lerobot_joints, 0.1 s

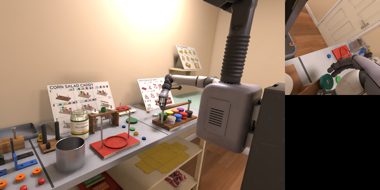R joints 94 55 83 66 -49 -91 -95, 510 -251 1004, 0 1 -100, -28 96 1, 38, tips 13 14 105, 20 64 105, 5 65 105, -8 34 55. Torso joints 807. Base. Camera -129 590 1317, 69 -69 -23, -69 -72 6
{"j1.pos": 94.1, "j2.pos": 54.8, "j3.pos": 83.5, "j4.pos": 66.4, "j5.pos": -49.4, "j6.pos": -91.0, "j7.pos": -95.3, "grip.pos": 47, "thumb_x.pos": 12.6, "thumb_y.pos": 13.5, "thumb_z.pos": 104.6, "index_x.pos": 19.7, "index_y.pos": 64.1, "index_z.pos": 105.3, "middle_x.pos": 5.3, "middle_y.pos": 64.6, "middle_z.pos": 105.1, "ring_x.pos": -8.3, "ring_y.pos": 33.6, "ring_z.pos": 55.1, "t1.pos": 806.7, "forward.pos": 0.0, "left.pos": 0.0, "turn_left.pos": 0.0}

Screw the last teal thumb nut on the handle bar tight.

{"j1.pos": 94.1, "j2.pos": 53.8, "j3.pos": 83.3, "j4.pos": 65.2, "j5.pos": -49.4, "j6.pos": -92.7, "j7.pos": -97.6, "grip.pos": 48, "thumb_x.pos": 12.8, "thumb_y.pos": 13.2, "thumb_z.pos": 104.2, "index_x.pos": 19.7, "index_y.pos": 64.3, "index_z.pos": 105.3, "middle_x.pos": 5.2, "middle_y.pos": 64.6, "middle_z.pos": 105.1, "ring_x.pos": -8.3, "ring_y.pos": 33.9, "ring_z.pos": 54.6, "t1.pos": 806.7, "forward.pos": 0.1, "left.pos": -0.1, "turn_left.pos": 0.0}
